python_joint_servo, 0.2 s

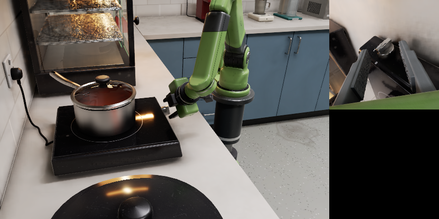R joints -49 35 118 -64 78 43, 278 103 51, 18 -72 -67, -17 65 -74, 48. Camera 517 952 520, -22 -85 -47, -97 25 1
arm.servo_j([-0.857, 0.602, 2.057, -1.110, 1.366, 0.756])
arm.gripper.move(0.048)

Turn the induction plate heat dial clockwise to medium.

arm.servo_j([-0.828, 0.623, 2.090, -1.128, 1.306, 0.806])
